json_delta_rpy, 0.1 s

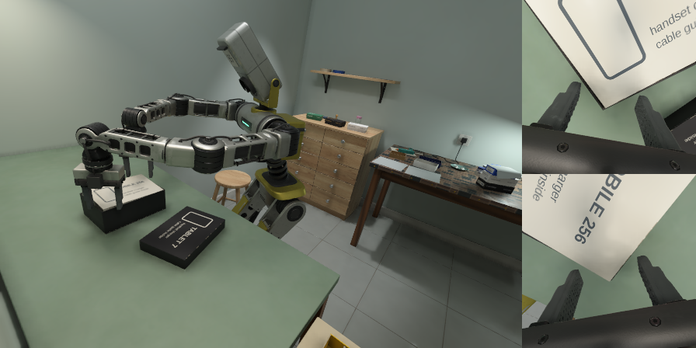R 513 1 94, 1 -2 -100, 97 -24 1, 66. L 604 195 92, 1 -2 -100, -97 23 -2, 66. Base. Camera 474 932 526, -40 -82 -41, -91 39 11

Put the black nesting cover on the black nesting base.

{"right": {"position": {"x": 0.5, "y": -0.2, "z": 4.4}}, "left": {"position": {"x": 0.0, "y": 0.0, "z": 3.5}}}
